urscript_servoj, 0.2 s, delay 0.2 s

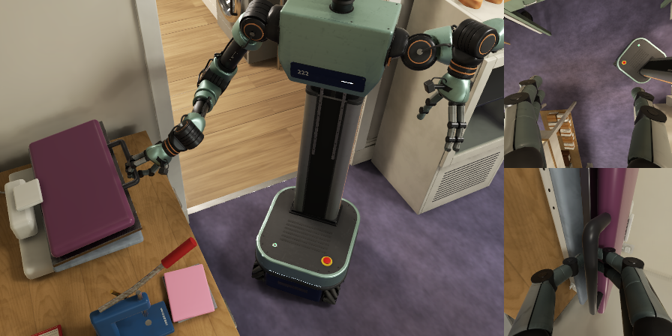R joints -10 31 112 -21 -77 64, 469 -521 143, 45 -70 -56, 41 -40 82, 5, tips 0 -11 144, 12 10 145, -12 13 146. L joints 34 114 137 -58 84 -105, 328 323 487, 25 -6 -97, -82 -54 -18, 126, tips 0 75 145, 12 -74 147, -12 -74 147. Torso joints 741. Camera 1323 197 1301, -64 -23 -73, -35 94 1
servoj([-0.1820, 0.5481, 1.9500, -0.3641, -1.3479, 1.1121]) # right
rq_move(245) # right
set_thumb([0.000, -0.011, 0.144]) # right
set_index([0.012, 0.010, 0.145]) # right
set_middle([-0.012, 0.013, 0.146]) # right
servoj([0.5871, 1.9870, 2.3997, -1.0064, 1.4672, -1.8281]) # left
rq_move(0) # left
set_thumb([0.000, 0.075, 0.145]) # left
set_index([0.012, -0.074, 0.147]) # left
set_middle([-0.012, -0.074, 0.147]) # left
set_torso([0.741])

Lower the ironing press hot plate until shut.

servoj([-0.1886, 0.4602, 1.8278, -0.4600, -1.2182, 1.1449]) # right
rq_move(243) # right
set_thumb([0.000, -0.011, 0.145]) # right
set_index([0.012, 0.012, 0.147]) # right
set_middle([-0.012, 0.011, 0.146]) # right
servoj([0.5874, 1.9876, 2.4001, -1.0059, 1.4662, -1.8281]) # left
